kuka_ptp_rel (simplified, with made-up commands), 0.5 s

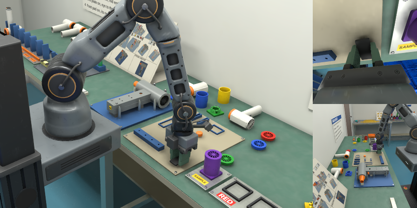R joints 44 38 126 -1 16 -37, 311 -239 19, 0 0 -100, -10 -99 0, 29. Torso joints 538. Base. Camera -519 -899 787, 64 60 -48, 70 -72 4

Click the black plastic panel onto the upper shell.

PTP_REL {A1 -3.48, A2 -13.08, A3 4.31, A4 0.14, A5 8.79, A6 3.32}
GRIP(0.0)
